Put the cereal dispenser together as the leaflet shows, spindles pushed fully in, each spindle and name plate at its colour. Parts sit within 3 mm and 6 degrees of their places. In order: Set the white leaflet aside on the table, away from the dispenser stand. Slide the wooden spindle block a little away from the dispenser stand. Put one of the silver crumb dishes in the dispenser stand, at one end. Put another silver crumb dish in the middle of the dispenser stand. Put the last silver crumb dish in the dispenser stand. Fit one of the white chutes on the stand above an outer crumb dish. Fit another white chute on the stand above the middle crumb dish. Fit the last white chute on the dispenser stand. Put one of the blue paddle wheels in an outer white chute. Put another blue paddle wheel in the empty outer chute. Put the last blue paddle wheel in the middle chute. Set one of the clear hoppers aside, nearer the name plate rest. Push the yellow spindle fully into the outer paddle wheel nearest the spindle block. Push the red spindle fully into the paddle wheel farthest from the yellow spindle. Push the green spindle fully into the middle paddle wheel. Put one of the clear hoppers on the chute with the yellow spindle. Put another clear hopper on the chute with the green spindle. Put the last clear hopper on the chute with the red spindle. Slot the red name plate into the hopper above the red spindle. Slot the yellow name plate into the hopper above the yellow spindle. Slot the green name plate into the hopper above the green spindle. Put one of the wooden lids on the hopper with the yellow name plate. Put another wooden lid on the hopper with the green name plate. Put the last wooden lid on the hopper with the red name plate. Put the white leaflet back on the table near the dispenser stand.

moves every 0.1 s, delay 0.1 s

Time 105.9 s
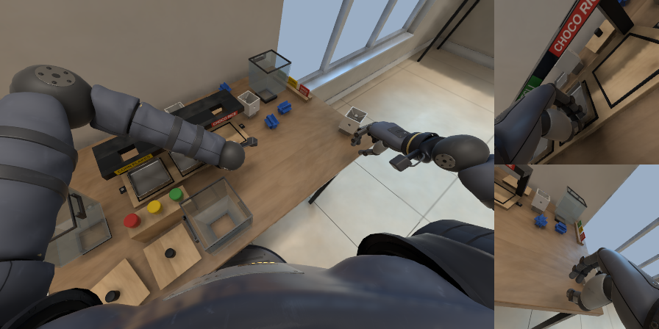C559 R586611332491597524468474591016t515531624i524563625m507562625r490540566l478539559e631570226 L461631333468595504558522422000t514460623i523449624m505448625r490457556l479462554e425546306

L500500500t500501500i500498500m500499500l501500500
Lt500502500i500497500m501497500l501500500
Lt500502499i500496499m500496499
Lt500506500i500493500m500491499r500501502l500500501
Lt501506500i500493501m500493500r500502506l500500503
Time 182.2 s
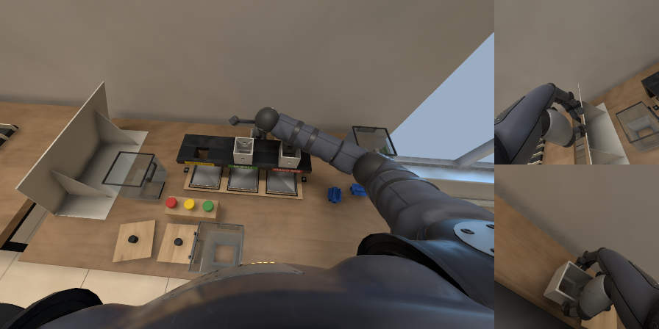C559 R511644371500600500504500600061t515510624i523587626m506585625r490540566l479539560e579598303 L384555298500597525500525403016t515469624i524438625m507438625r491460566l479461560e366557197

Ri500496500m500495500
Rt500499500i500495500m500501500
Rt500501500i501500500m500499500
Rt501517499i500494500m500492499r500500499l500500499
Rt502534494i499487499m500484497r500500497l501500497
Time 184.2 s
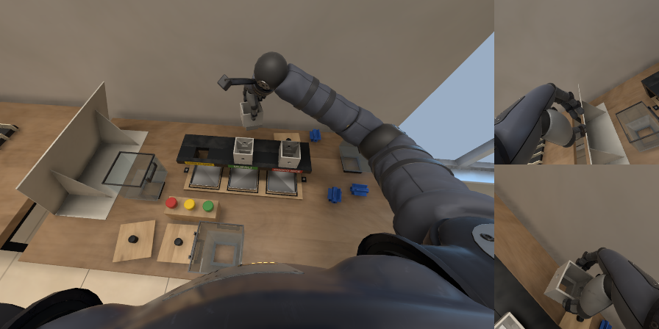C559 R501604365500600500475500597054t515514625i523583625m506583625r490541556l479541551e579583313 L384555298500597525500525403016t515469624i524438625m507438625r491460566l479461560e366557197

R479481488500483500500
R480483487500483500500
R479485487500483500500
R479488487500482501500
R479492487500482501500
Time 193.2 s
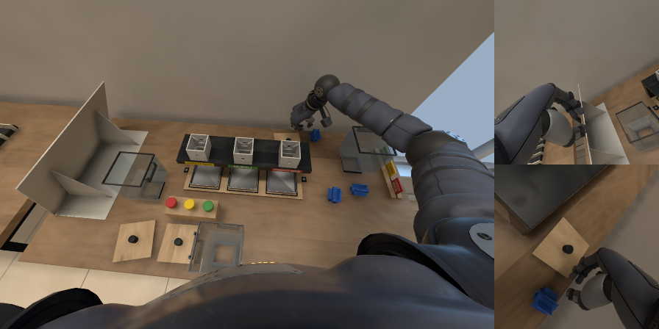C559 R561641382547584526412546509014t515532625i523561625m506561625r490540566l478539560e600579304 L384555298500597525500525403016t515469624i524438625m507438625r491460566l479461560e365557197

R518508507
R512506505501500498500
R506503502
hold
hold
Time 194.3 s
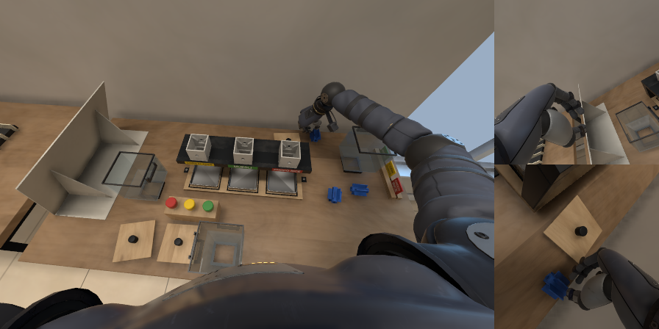C559 R570648385550582528414550510014t515532625i523561625m506561625r490540566l478539560e600580303 L384555298500597525500525403016t515469624i524438625m507438625r491460566l479461560e365557197

R506511499
R505509499500500500500
R504506500
R502503500
hold
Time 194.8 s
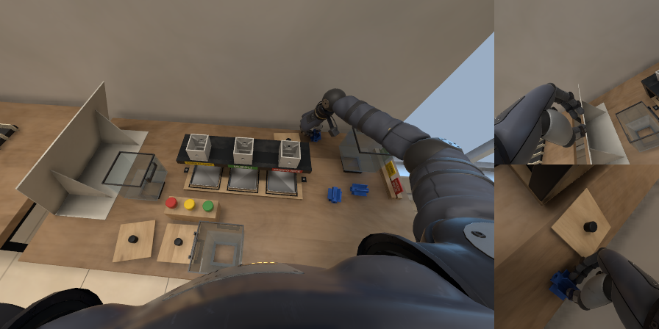C559 R573653385551581529414550510014t515532625i523560625m506561625r490540566l478539560e600582302 L384555298500597525500525403016t515469624i524438625m507438625r491460566l479461560e365557197

hold
Rt500506500i501497501m500496501
hold
Rt500506500i500496500m500495500
Rt500506500i500494500m500494500
Rt500505500i500494500m500494500
Ri500495500m500495500
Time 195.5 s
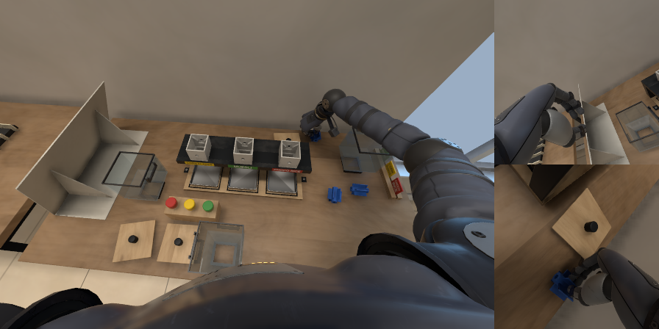C559 R573653384551581529414550510002t515538625i524556626m506556626r490540566l478539560e600582302 L384555298500597525500525403016t515469624i524438625m507438625r491460566l479461560e365557197

R499497499t501516494i498494497m499494496r500500499l501500499
R498494499t503531484i496488493m499488491r500500497l501500497
R494488498500499501500t506541476i495483490m498483488
R487482495500499502500t505537478i496481490r500500497
R479477492501500503500t505537479i495480490m496481489r500500497l501501497
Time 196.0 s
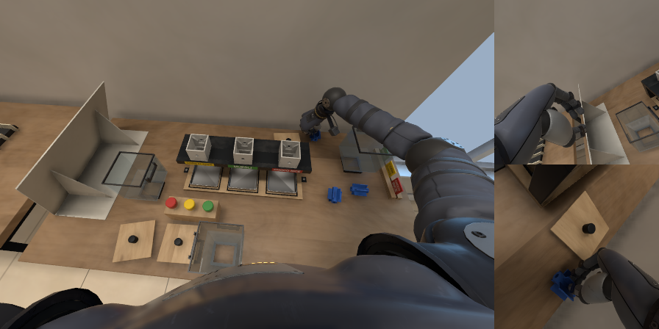C559 R572651384550582529414550509000t516542624i524554625m508554625r490540564l479539557e601581301 L384555298500597525500525403016t515469624i524438625m507438625r491460566l479461560e365557197

R471475488501500504500
R465473486500500504500r500500497e503492501
R462471485500500505500r500500497l500500498
R460471484500499505500
R460471484500499505500m498480488r500501497l500500498
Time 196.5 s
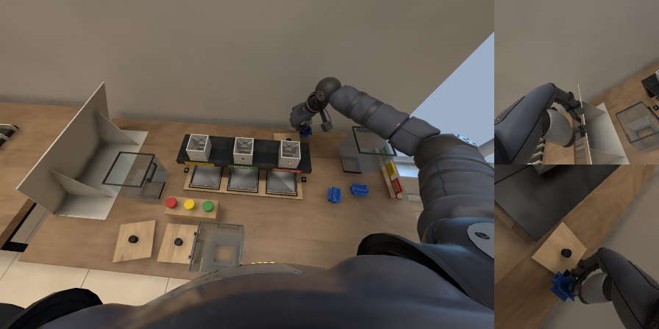C559 R553635376543585530410542510000t515542624i525553625m507554625r490540559l479540554e603578302 L384555298500597525500525403016t515469624i524438625m507438625r491460566l479461560e366557197

R461471484500500506500
R461471484500500506500
R460471484500499505500r500501499l500501499
R460471485500499505500
R460472485500499505500
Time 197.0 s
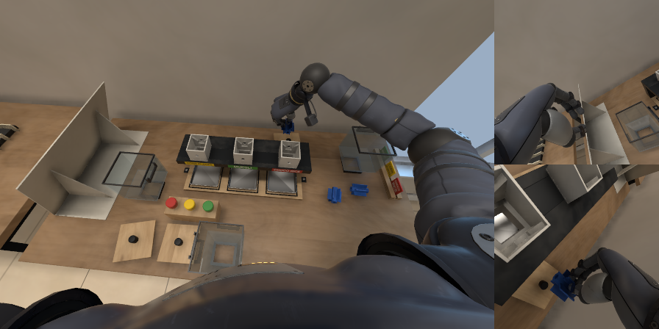C559 R533621368535588531406534509000t515542624i525553625m506554625r490541557l479540552e600577305 L384555298500597525500525403016t515469624i524438625m507438625r491460566l479461560e365557197

R459473484501500505500r499501499l500501499
R459474483501500506500e483496513
R459474483500499506500
R459475483500499505500
R458476483500500506500
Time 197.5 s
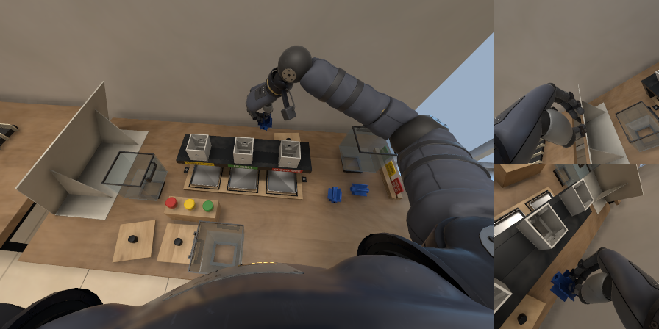C559 R510605359525591533403524508000t515542624i525553625m506554625r490542556l478542551e590575312 L384555298500597525500525403016t515469624i524438625m507438625r491460566l479461560e365557197

R456481483500499506500
R455488482500499506500
R453493481501499506500
R453496481501499507500
R454498482500499507500
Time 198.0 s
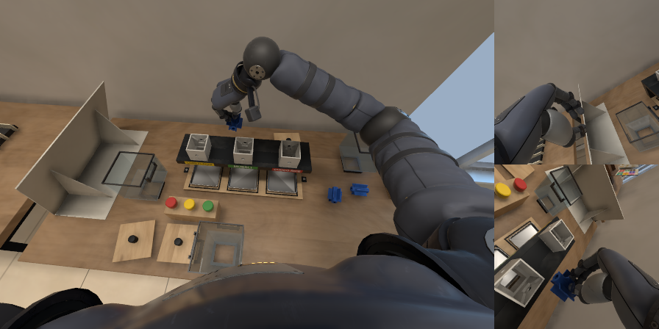C559 R485597349515593533401513507000t515542624i525553625m506554625r490542556l478542551e574575318 L384555298500597525500525403016t515469624i524438625m507438625r491460566l479461560e365557197

R456500482500500506500
R461502484501500505500
R468506487501499504500
R478509491500499504500
R487510494
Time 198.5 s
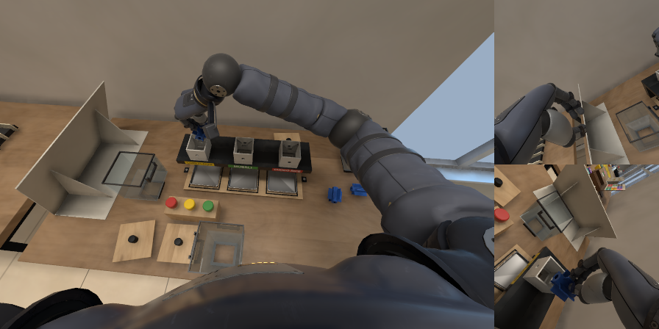C559 R462597340505594534400503506000t515542624i525553625m506554625r490542556l478542551e558579319 L384555298500597525500525403016t515469624i524438625m507438625r491460566l479461560e366557197

R494507497
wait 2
R500500500
hold
Rt506537479i494480490r500501500l502497503
hold
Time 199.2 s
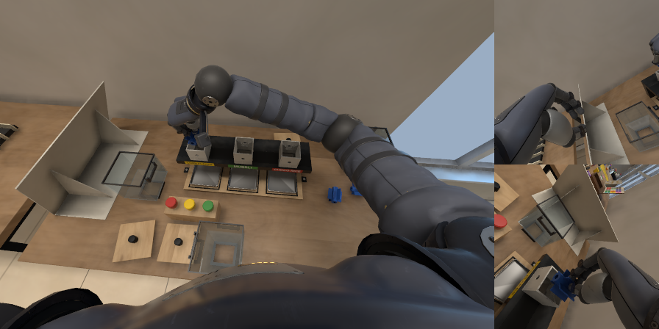C559 R458601339503594534400501505000t515542624i525553625m506554625r490542556l478542551e555581318 L384555298500597525500525403016t515469624i524438625m507438625r491460566l479461560e365557197

hold
Rl501499502
hold
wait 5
R501505501494501501500
R502510503489501501500
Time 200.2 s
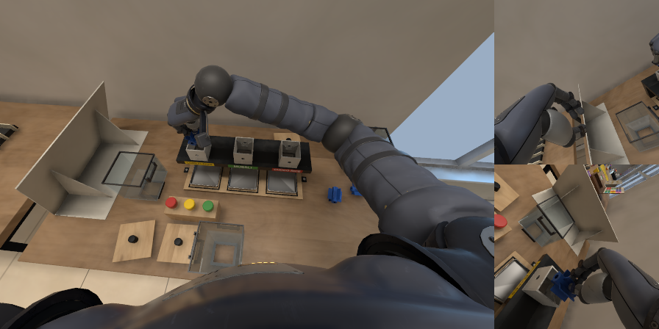C559 R458601339503594533400501505000t515542624i524553625m506554625r490543557l479538554e555582318 L384555298500597525500525403016t515469624i524438625m507438625r491460566l479461560e365557197

R502511503490500501500
R501509502494500501500
R500506501
R500503501
R500502502
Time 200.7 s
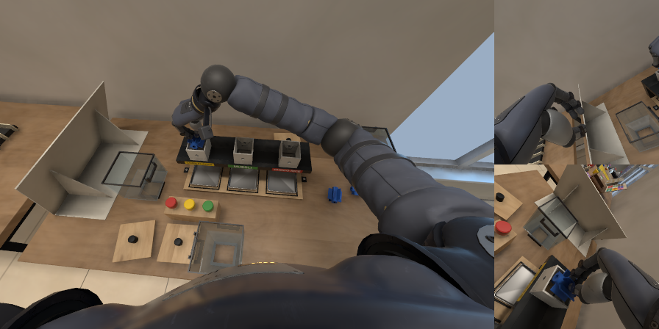C559 R458606339501598521400500506000t515542624i524553625m506554625r490543557l479538554e556584317 L384555298500597525500525403016t515469624i524438625m507438625r491460566l479461560e365557197

R500501503
R500502501504500499500
R500503498508500499500
R500504496509500499500
R500506496507500499500
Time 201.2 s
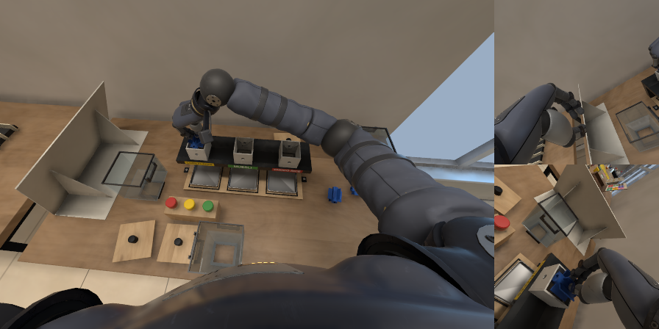C559 R458607340502596528400501506000t515542624i524553625m506554625r490543557l479538554e556584317 L384555298500597525500525403016t515469624i524438625m507438625r491460566l479461560e365557197

R500506497504500500500
R501505498502500500500
hold
R500501500
hold
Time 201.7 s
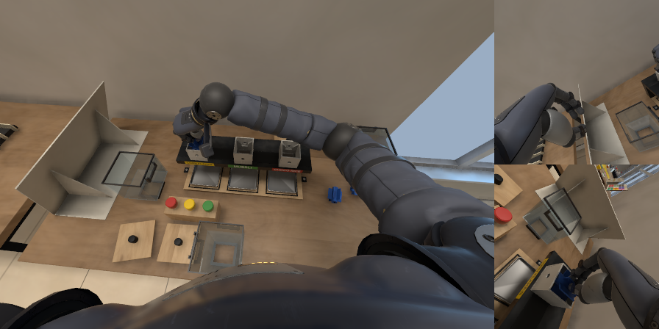C559 R458609339503594534400501506000t515542624i524553625m506554625r490543557l479538554e557586316 L384555298500597525500525403016t515469624i524438625m507438625r491460566l479461560e365557197

hold
R500504499
R500508499
R501510500
R501510500
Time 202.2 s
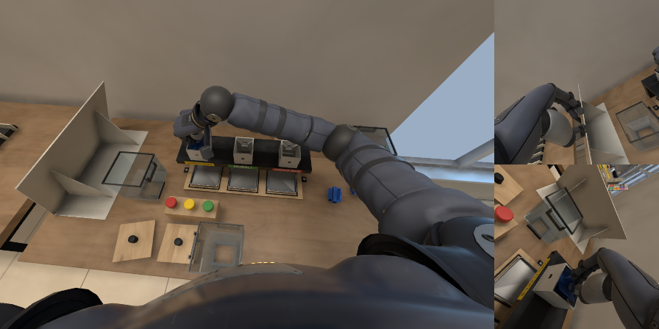C559 R458612339503594534400501506000t515542624i524553625m506554625r490543557l479538554e557587316 L384555298500597525500525403016t515469624i524438625m507438625r491460566l479461560e365557197

R500509499
R500506500
R500503500
hold
hold
Rt503520492i497490496m499490495l500499500
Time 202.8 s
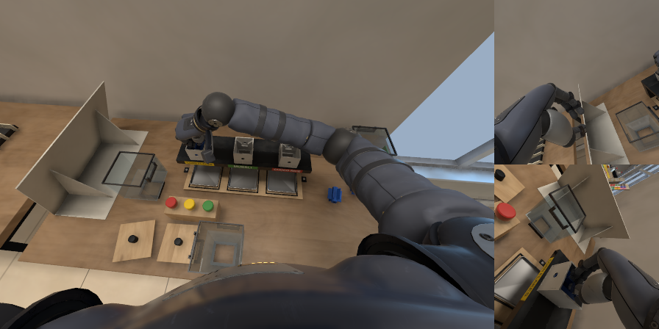C559 R458615339502594534400500506000t515542624i524553625m506553625r490543557l479538554e557588315 L384555299500597525500525403016t515469624i524438625m507438625r491460566l479461560e365557198

Rt500501500i500500501m500499500l500500501
Rt500499500i500502500m500502500l500501500
Rt500498500i501503500m501503500l500501500
Rt500498499i500505500m500505500
Rt500494499i500506500m500507500r500499502l501500502
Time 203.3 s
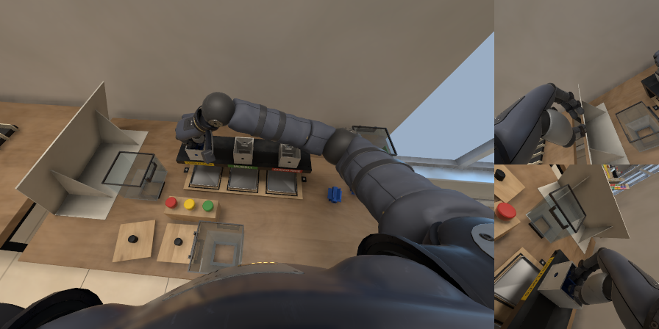C559 R458615339503594534400501506001t515539625i524555626m506554625r490543556l479539554e557588315 L384555298500597525500525403016t515469624i524438625m507438625r491460566l479461560e365557198

Ri500507500m500508501r500498506l500500503
Ri500508500m501509501r500499504
Rt500494501m501509502r500497504l500500503
Ri500506501m501510502r500498504
R499500500i500503501m501508503r500499505l501501503
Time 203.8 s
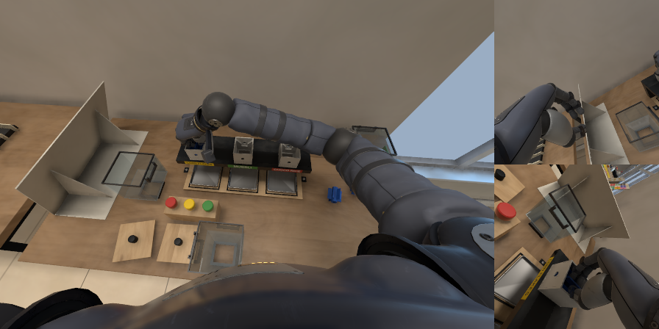C559 R458615339503594534400501506007t515537623i523561624m506557623r490541561l478539557e557588315 L384555298500597525500525403016t515469624i524438625m507438625r491460566l479461560e365557198

R499496500t501500500i500502500m500503501l501501501
R499491500t501507498i500497499m500497500r500501499l501501499
R499484500t502516495i499493498m499491497r500500497l501500497
R500480499t502519493i499491498m499490496r500500497e499488506
R501481499t501512495i499494498m500494497r500500497l501500497e499487506
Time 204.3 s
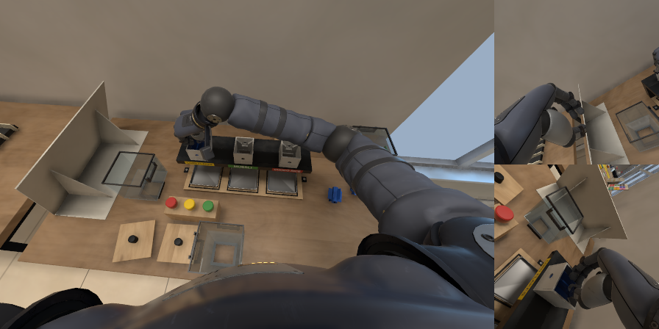C559 R458610339503594534400501506001t516542621i523559624m506557624r490540564l479539558e557586316 L384555298500597525500525403016t515469624i524438625m507438625r491460566l479461560e366557197

R501486500t499488504i501505502m501505503r500500503l500500503
Rt499485505i501503502m501507503r500501503l500500503
R500498501
Rr500500502l500500501
hold
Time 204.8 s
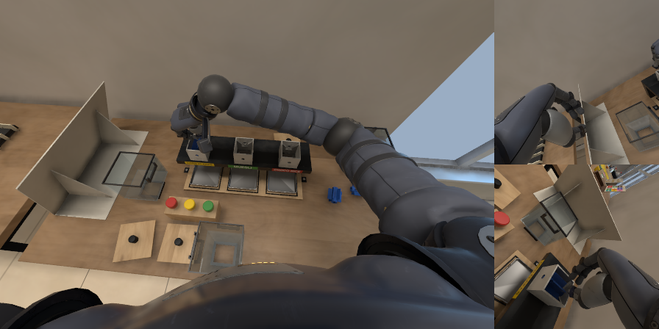C559 R458605339503594534400501506010t515535624i524560625m506560625r490541565l479539559e556583317 L384555298500597525500525403016t515469624i524438625m507438625r491460566l479461560e366557197

B496500500
B484500500
B469500500
B456500500
B449500500
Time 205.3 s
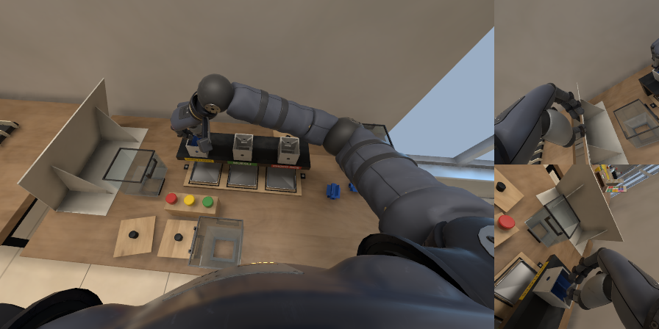C559 R458605338503594533400501506012t515533624i524560626m506561625r490540566l479539560e557583313 L384556298500597525500525403016t515469624i524438625m507438625r491460566l479461560e366557193

R501498496 B448500500
B455500500
R500502503500500500500 B467500500
B483500500
hold
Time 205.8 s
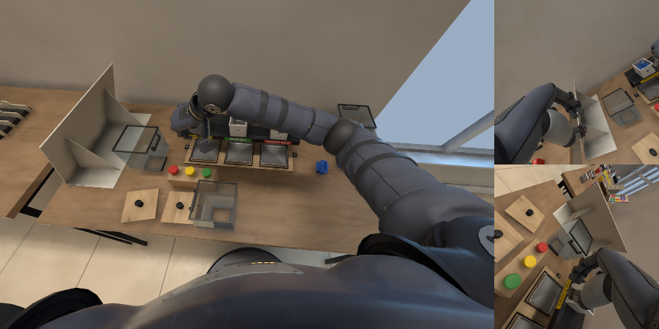C559 R458604339503594534400501506012t515533624i524560626m506561625r490540566l479539560e556583319 L384555299500597526500526403016t515469624i524438625m507438625r491460566l479461560e365557199

hold
hold
hold
hold
hold
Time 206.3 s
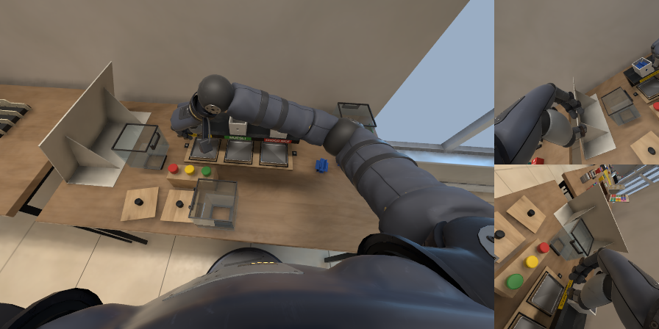C559 R458605339503594534400501506012t515533624i524560626m506561625r490540566l479539560e557583317 L384555298500597525500525403016t515469624i524438625m507438625r491460566l479461560e366557197

hold
R501501501t500499500i500501500
R507502500500498499500m500501500
R514503500499496499500
R523505500498494498500
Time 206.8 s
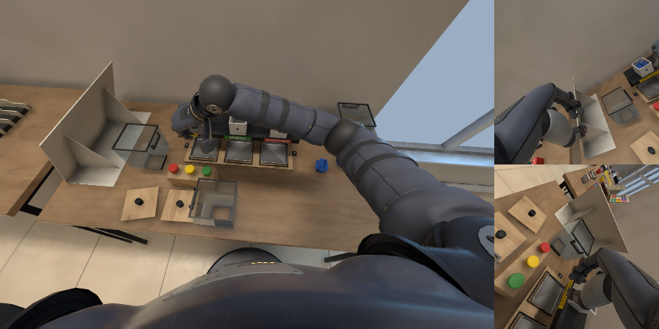C559 R460605339503594534400502505013t515533624i524561626m506561625r490540566l479539560e558583317 L384555298500597525500525403016t515469624i524438625m507438625r491460566l479461560e366557197

R531509501498491497500
R540512501497488495500
R547513501497486494500
R550513501498486494500
R550514501498486494500
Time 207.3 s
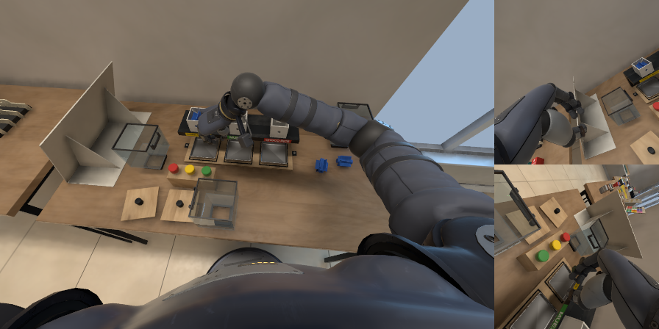C559 R481611339504595531402509483014t515532624i524561626m506562625r490540566l479539560e579582313 L384555298500597525500525403016t515469624i524438625m507438625r491460566l479461560e366557197

R550514501498486494500
R550514501498485494500
R550514501498485493500
R550514501499486493500
R549514501499486494500
